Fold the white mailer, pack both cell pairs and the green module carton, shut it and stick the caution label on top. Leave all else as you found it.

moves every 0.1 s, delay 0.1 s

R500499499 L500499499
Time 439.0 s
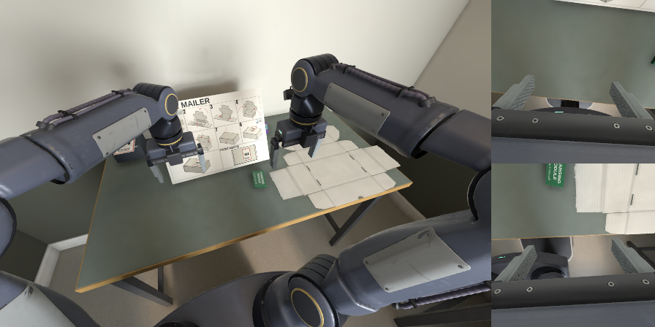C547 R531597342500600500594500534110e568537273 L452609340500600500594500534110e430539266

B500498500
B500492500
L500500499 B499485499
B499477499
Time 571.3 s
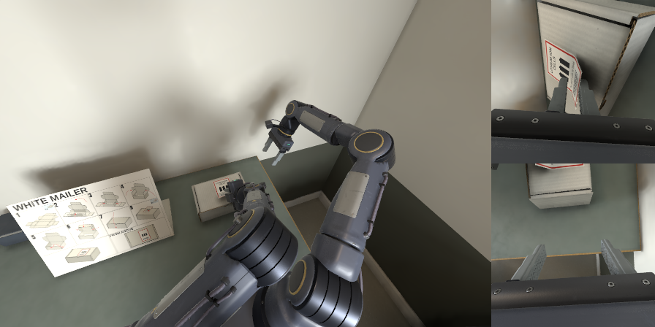C547 R523651398461591486465500594080e576583335 L478673366452569554525570433016e504578278

L519469477498500499500
L512473486491501493500
L497487504484502487540
L488497516480503483540
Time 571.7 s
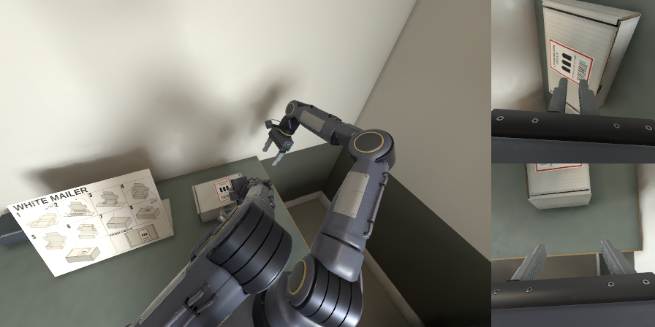C547 R523651398460591486465499594080e576583335 L482663362460579546530558424016e492564279

L487502517479503483540
L488504516479503483540
L489505515479504482540
L488504515480504482537
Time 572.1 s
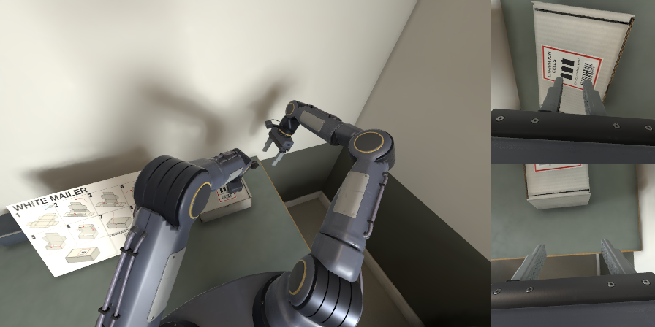C547 R524651398461591486465499594080e576583335 L478665370484597519536523410043e463565297

L489504514481503484500
L493502508488502490500
L497501502496501496500
hold
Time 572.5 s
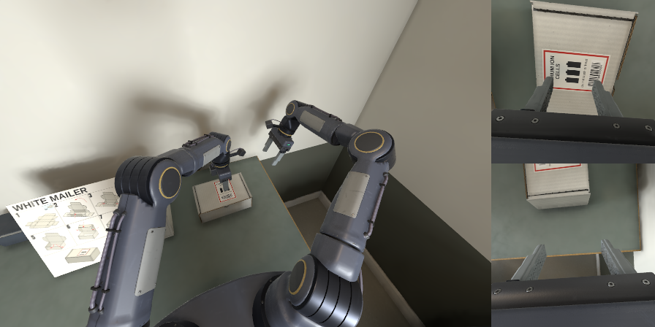C547 R524651398461591486465500594080e577583334 L475666374500600501535501406066e452573306

hold
hold
hold
L500515498500501500500
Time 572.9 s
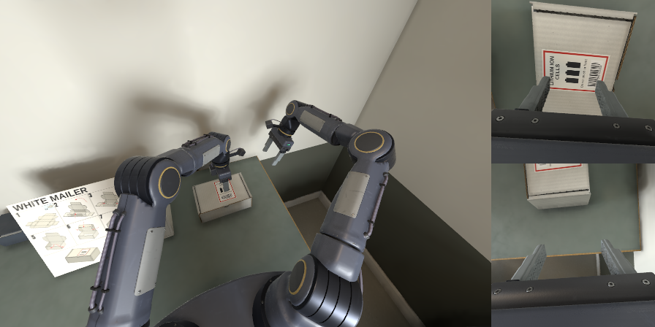C547 R524651398461591486465500594080e576583335 L475666374500600501535501406066e452573306

L500528498
L499528498
L499517499
L499509498
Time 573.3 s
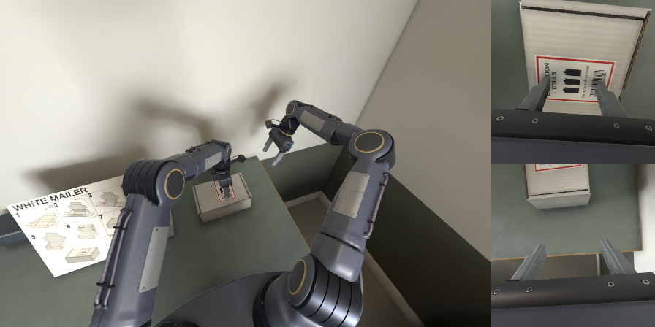C547 R524651398461591486465500594080e576583334 L475677373500600501534501406066e453579308

hold
L499497498
L499492498
L499491498500500500460
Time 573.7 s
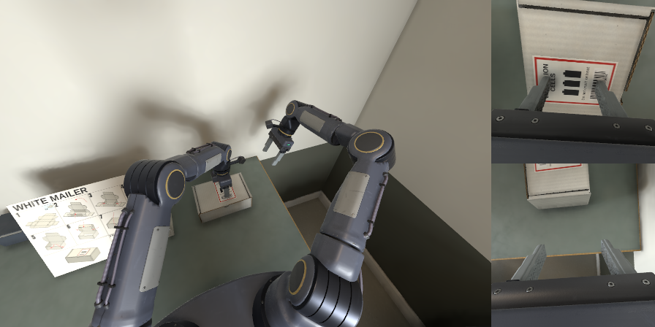C547 R524651398461591486465500594080e576583335 L475676373500600501534501406066e452578308

L500495498500500500460
L500498499500500500460
hold
L499499499500500500460
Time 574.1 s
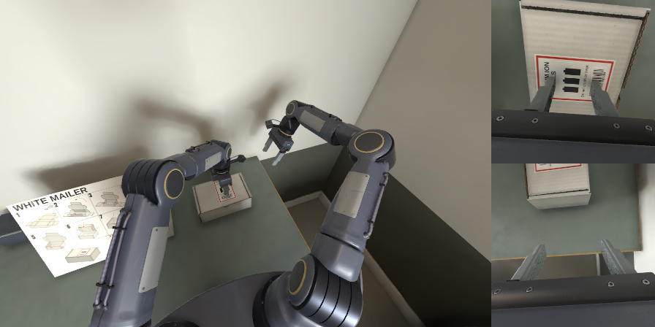C547 R524651398461591486465500594080e576583335 L475675374499600501534501406043e452577308

L499500498500500500464
hold
L500499499
hold
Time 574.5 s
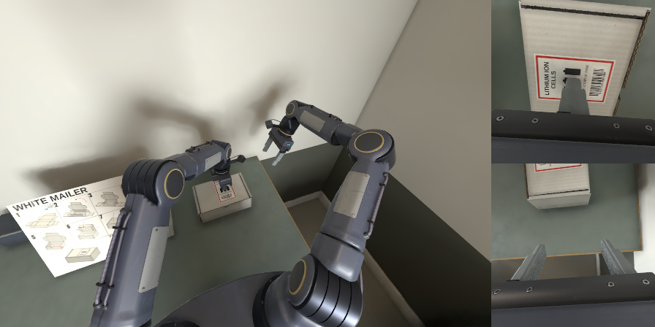C547 R524651398461591486465500594080e576583335 L475675373499600501534501406000e452578308

hold
L499502499
L499506499
L499508499
L499505499
